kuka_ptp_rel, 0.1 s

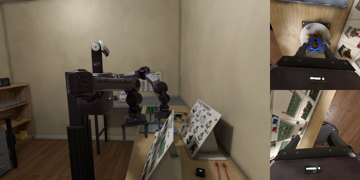R joints 137 71 -133 137 -82 11 -143, 335 -280 164, 0 0 -100, -92 -40 0, 110. L joints 105 11 -115 85 -65 18 74, 507 9 105, 0 -6 -100, 100 -1 0, 60. Torso joints 690. Base. Camera 430 -1085 545, -11 98 -15, 99 11 -3

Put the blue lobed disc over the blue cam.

R: PTP_REL {A1 0.02, A2 0.09, A3 -0.03, A4 -0.01, A5 -0.03, A6 -0.02, A7 -0.09}
L: PTP_REL {A1 -0.48, A2 0.16, A3 -0.19, A4 0.08, A5 0.44, A6 -0.58, A7 -0.07}
L: GRIP(49.6)
